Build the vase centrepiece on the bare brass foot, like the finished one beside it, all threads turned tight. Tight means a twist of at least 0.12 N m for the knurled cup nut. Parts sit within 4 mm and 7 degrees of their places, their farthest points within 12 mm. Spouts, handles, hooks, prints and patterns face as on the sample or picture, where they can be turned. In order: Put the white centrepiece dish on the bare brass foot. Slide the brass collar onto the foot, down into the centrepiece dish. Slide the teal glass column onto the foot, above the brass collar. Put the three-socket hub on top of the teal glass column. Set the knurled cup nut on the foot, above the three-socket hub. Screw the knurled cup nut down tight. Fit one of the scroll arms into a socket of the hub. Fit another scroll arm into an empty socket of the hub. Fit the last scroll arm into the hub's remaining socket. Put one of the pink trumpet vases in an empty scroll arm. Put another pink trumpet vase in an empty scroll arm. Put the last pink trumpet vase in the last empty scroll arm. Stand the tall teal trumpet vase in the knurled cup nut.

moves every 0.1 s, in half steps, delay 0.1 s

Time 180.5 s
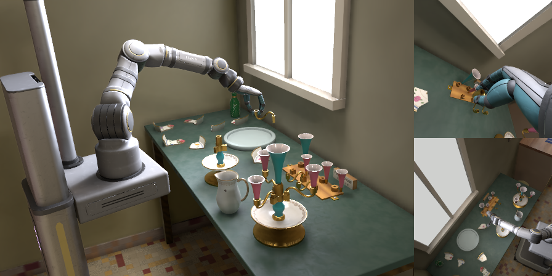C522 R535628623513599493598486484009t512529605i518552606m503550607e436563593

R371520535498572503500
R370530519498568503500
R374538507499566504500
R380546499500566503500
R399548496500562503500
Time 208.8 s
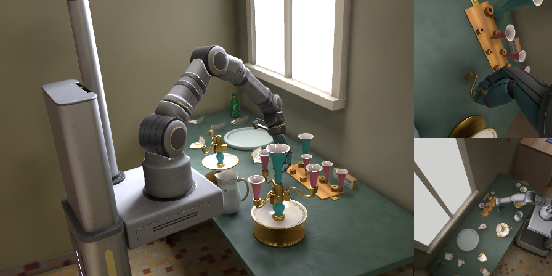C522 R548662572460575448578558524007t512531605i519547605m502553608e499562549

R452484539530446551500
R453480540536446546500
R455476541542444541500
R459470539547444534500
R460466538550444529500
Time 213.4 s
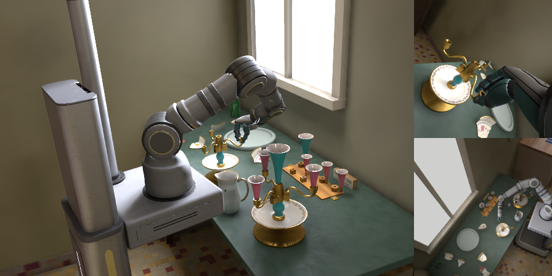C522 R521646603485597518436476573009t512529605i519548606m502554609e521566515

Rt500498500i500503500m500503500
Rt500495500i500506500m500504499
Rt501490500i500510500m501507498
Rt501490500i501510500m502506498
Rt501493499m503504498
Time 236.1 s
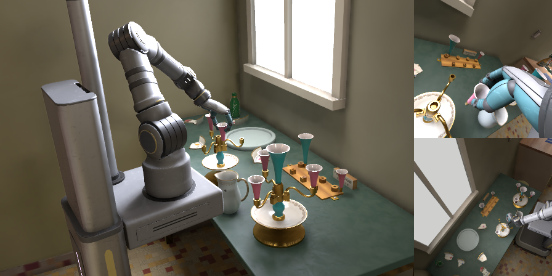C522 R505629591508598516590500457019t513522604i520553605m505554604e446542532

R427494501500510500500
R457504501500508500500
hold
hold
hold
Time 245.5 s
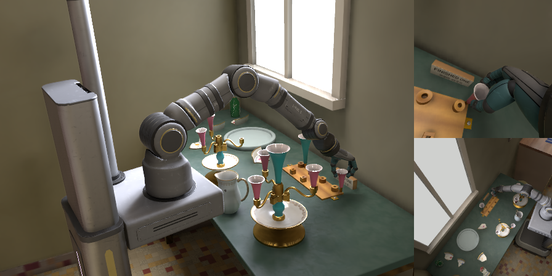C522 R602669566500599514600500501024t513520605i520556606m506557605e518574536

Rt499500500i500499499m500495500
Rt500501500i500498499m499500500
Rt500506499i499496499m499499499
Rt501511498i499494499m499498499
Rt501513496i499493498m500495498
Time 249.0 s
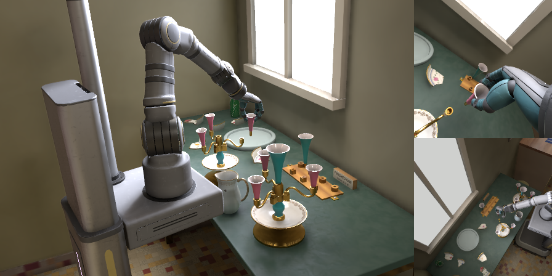C522 R531626601496599514598500522018t513522604i520552606m505553605e467539532

R469506515
hold
R499502502500498500500
hold
hold
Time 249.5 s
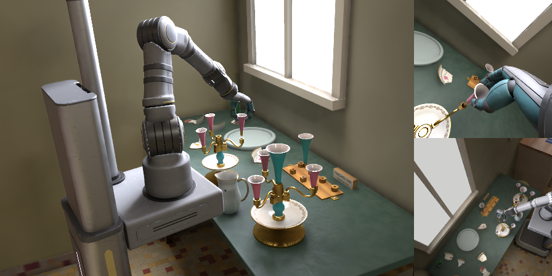C522 R523627604495599514597501526018t513522604i520552606m505553605e466538532

R501508498498500499500
R501514498
R501518498
R501516498
R501516498
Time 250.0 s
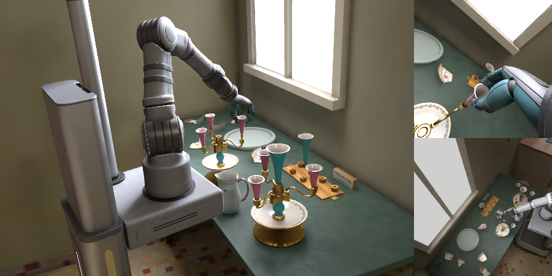C522 R523629604496599513597501526018t513522604i520552606m505553605e465539533

R501516498
R503518500
R504516498
R504512498
hold
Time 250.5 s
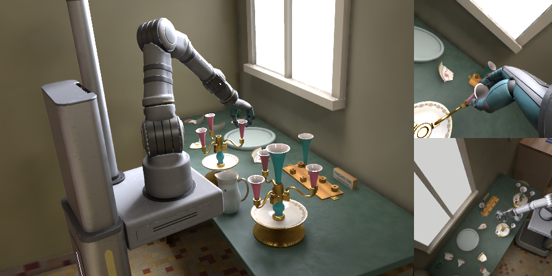C522 R523633604496599513597501526018t513522604i520552606m505553605e465540536

hold
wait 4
R504498498
hold
hold
hold
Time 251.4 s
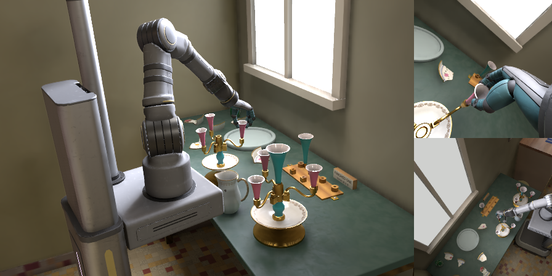C522 R523633604496599513597501526018t513522604i520552606m505553605e465541536

Rt501509499i499494499m500497499
Rt500503500i500498500m500499500
Rt500499500i500501500m500501500
Rm500501500
Rt500499499i500502499m500502499
Rt500498500i500503500m500503500
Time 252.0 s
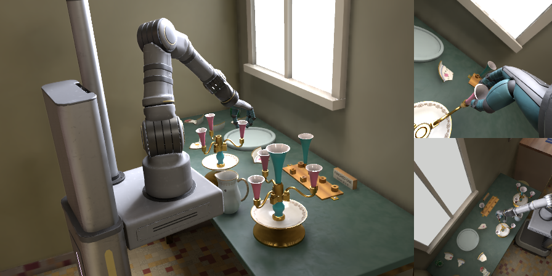C522 R523633604496599513597501526021t513520605i521553606m506554605e465540536

Rt500494500i500508500m500507500
Rt500490500i499514500m500512500
Rt500490500i499513499m500512500
R501500498t500495500
Rt500498500
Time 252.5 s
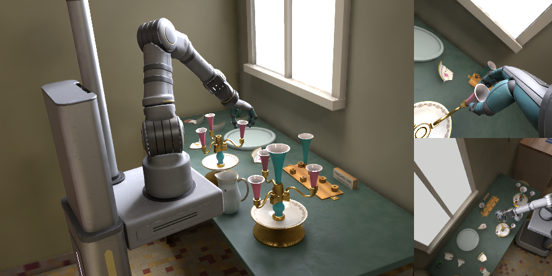C522 R523633604496599513597501526037t513513604i520563606m506563605e465540536

Ri500501500
hold
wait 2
R501482498t500495500i500505500m500505500
R503464500t500491500i500509500m500509500
R503446500t500492500
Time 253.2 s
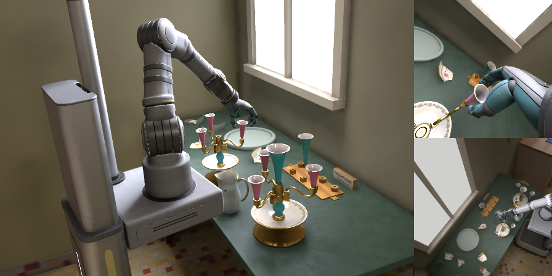C522 R523632604496599513597501526051t513508604i520571605m506571605e465540536

R510440500
R535446506
R569460511
R600484516
R619502520498498499500
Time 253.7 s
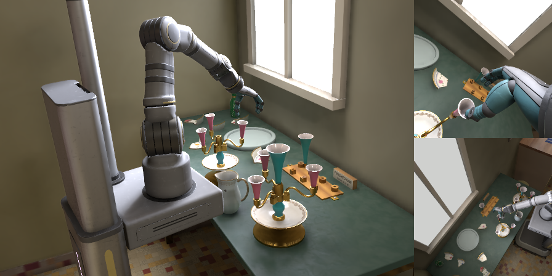C522 R530621605496599513597501526064t513501604i520578605m506578605e467538532

R628518521
R630528523
R630538523
R626546520503500500500
R624554521
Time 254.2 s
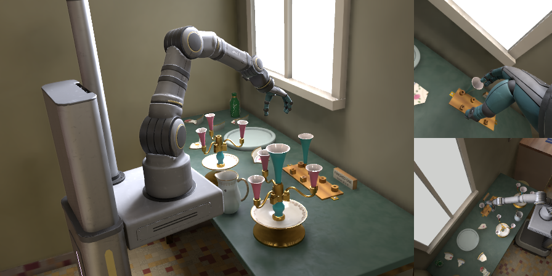C522 R557626611496599512596501527064t513501604i520578605m506578605e481547544

R617562519
R603574518
R587580514
R557576510
R534562505
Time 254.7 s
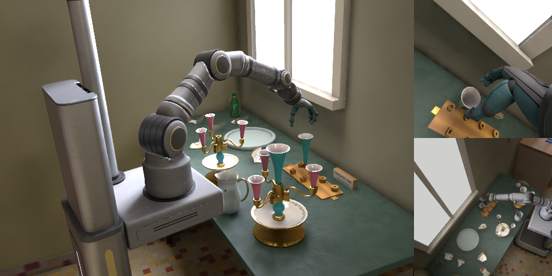C522 R579639615495599513596501527064t513501604i520578605m506578605e500566551

R513538502
R504516501501500498500
hold
hold
hold
hold
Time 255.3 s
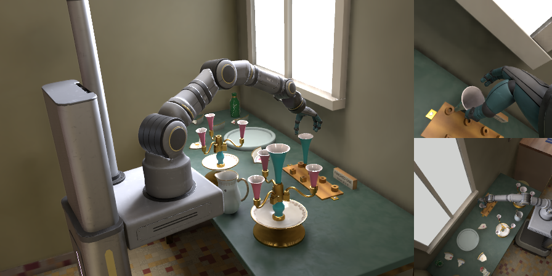C522 R583647615496599513596500527064t513501604i520578605m506578605e504573553

hold
R498498499
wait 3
R500514497
R501530496
R501542496
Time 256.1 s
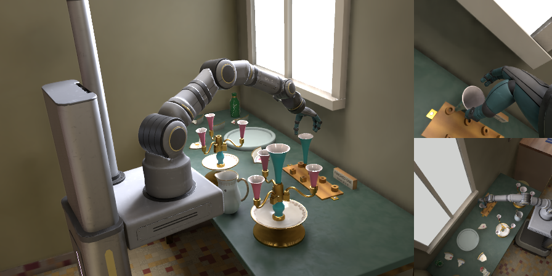C522 R583648615496599513596500527064t513501604i520578605m506578605e504573553

R501544498
R501538498
R500528500
hold
hold
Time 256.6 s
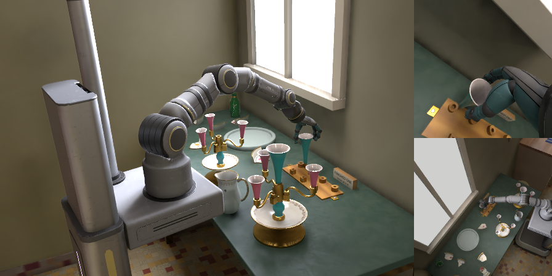C522 R583656615496599513596500527064t513501604i520578605m506578605e505577554

R501500498
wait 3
Rt500504500i500496500m500497500
Rt500506500i500494500m500495500
Rt500506500i500494500m500495500
Rt500506500i500494500m500495500
Rt500505500i500494500m500495500
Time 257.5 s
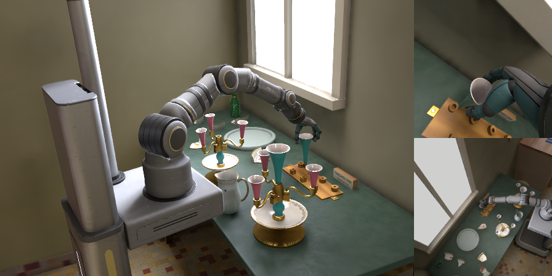C522 R583657615496599513596500527057t513505604i520574605m506574605e505578554

Rt500505500i500494500m500495500
Rt500505500i500495500m500495500
Rt500504500i500495500m500495500
Rt500504500i500495500m500495500
Rt500499500i500501500m500495500
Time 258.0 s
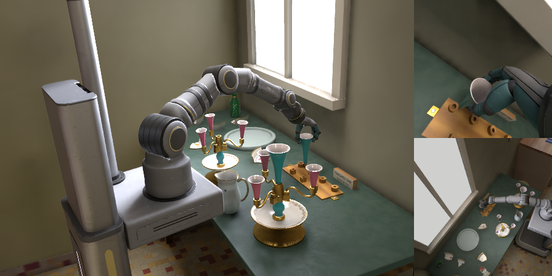C522 R583657615496599513596500527041t513512604i520565605m506567605e505578554

Ri500501500m500496500
Rm500496500
Rt500502500i500499500m499500500
Rt500507500i500497500m500499500
Rt501511499i500495500m500497499
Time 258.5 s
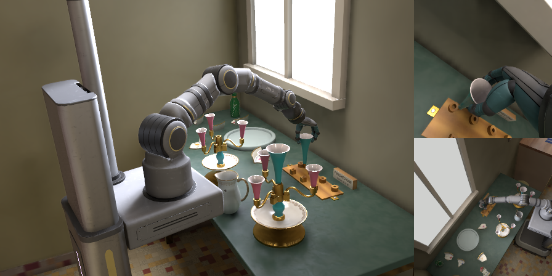C522 R583657615496599513596500527040t513511604i520565605m506562605e505578554

Rt501511499m500495499
Rt501511498i499493499m500494498
R501488498m500493498
R500478497
R500470497503502500500
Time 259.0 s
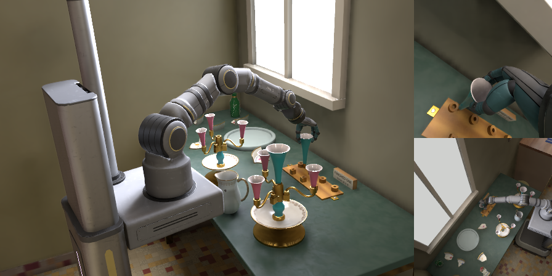C522 R583657615496599513596500527035t513515604i520564605m505562605e505578554

R498468499
R500468500
R501468498
R501478498
hold
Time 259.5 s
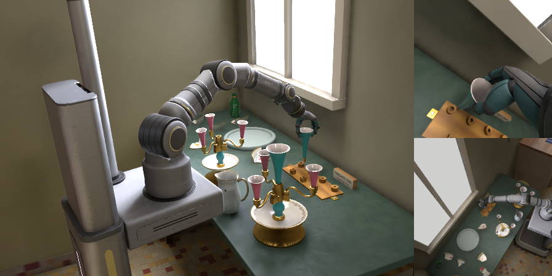C522 R583651615497599514597500526035t513515604i520564605m506561605e504574553

hold
hold
R490484500500502500500
R478468504500504500500
R452452512500506500500
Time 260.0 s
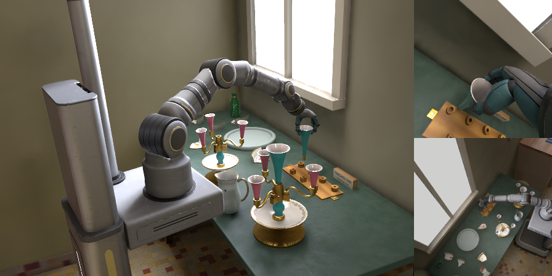C522 R582648615497599514597500525035t513515604i520564605m506561605e503573553

R430444521500508500500
R408440525500508500500
R396438524498508499500
R390440519498508499500
R388442515498510499500
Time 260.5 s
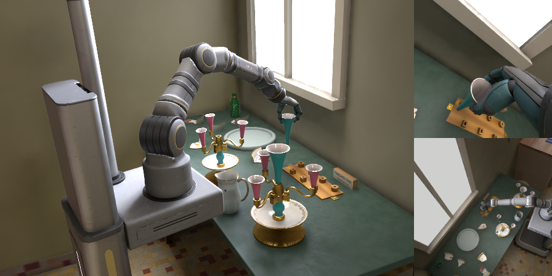C522 R565636620498599514598499520035t513515604i520564605m506561605e490562555

R387444509500510500500
R386446504500508500500
R386448496500508500500
R385448491500508500500
R386450484498508499500
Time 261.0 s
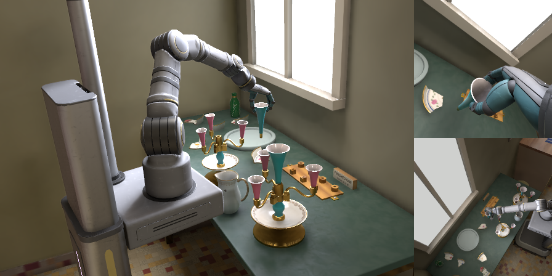C522 R540624621500599515599498513035t513515604i520564605m506561605e471551551

R385450478498508499500
R385454471498510499500
R388456463498510499500t500510499
R396462456498510499500
R406468452498510499500
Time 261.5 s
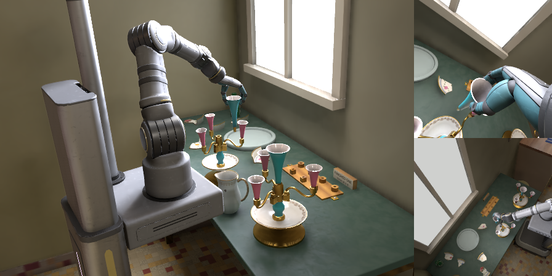C522 R515614615502599515600497507035t513515604i520564605m506561605e458542539

R426484459498510499500
R449498468500508500500
R473506483499506502500
hold
R500500497
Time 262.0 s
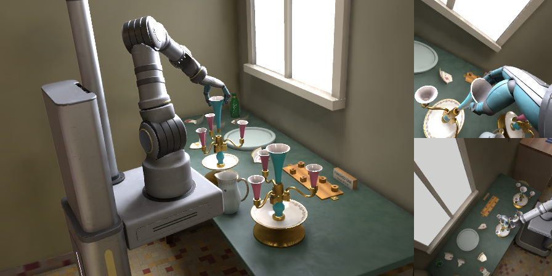C522 R502612608503599514600497500035t512515604i520563605m506561605e456538528

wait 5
R504500498
hold
hold
R503498500
hold
R503500500
R501506498
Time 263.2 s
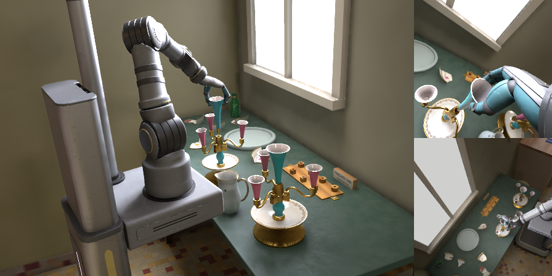C522 R502612608503599514600497500035t512515604i520563605m506561605e456538528

R500514500501500498500
R500516500
R500514500
R501512498
R501512498
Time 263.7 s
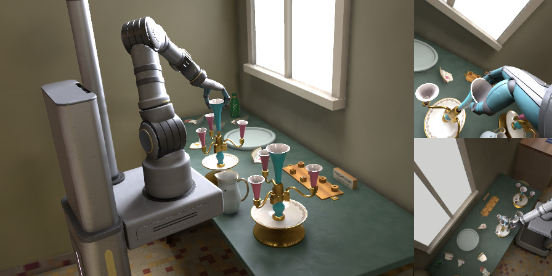C522 R501615609504599514600496500035t512515604i520563605m506561605e455538529

R502514497
R503514500
R503514500
R503514500
hold
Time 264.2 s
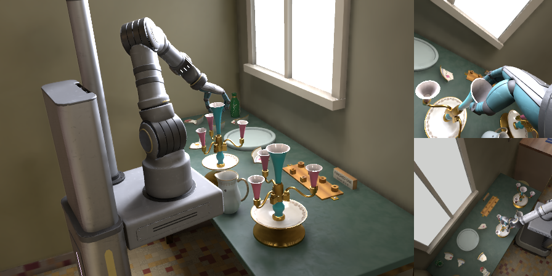C522 R501618609504599514600496500035t512515604i520563605m506561605e455539531

hold
R501500498
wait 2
Rt501505500i500497500m500497500
Rt500499500i500499500m500499500
Ri500501500m500501500
Rt500499500i500502500m500502500
Rt500499500i500503500m500503500
Rt500498500i500503500m500503500
Rt500491500i500508500m500510500
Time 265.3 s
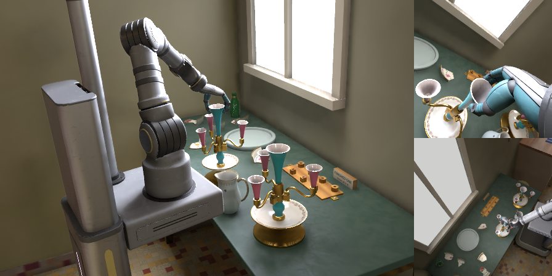C522 R501619608504599514600496500039t512513604i520565605m506563605e454539531

Rt500488500i500511500m500513500
Rt500491500
hold
Rt501498500
hold
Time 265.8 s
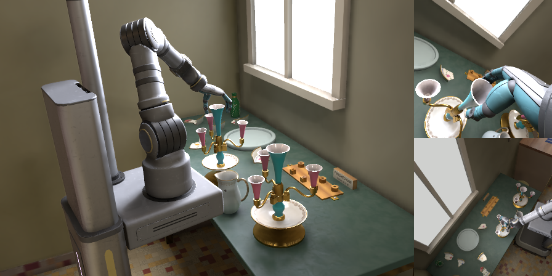C522 R501619608504599514600496500063t512502604i520577605m506577605e454539531

R503490500
R503476500
R503460500
R502448497
R499446492498500503500
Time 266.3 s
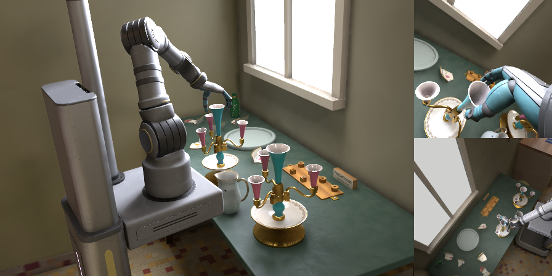C522 R501616609504599514600496500064t513500604i520577605m506577605e455538530

R491450481496500509500
R479460460495500514500
R465468432495500514500
R459470413498500506500
R461462407501500496500
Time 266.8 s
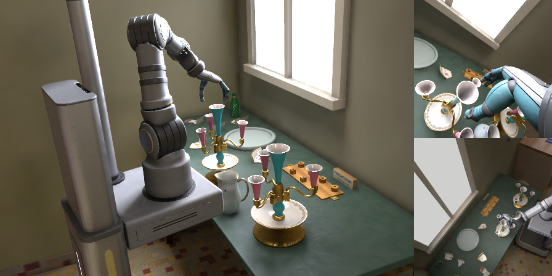C522 R498606603498599512600502500064t513500604i520577605m506577605e462535520

R471460417504500488500
R480464436504500488500
R488476459501500491500
R494486478501500496500
hold
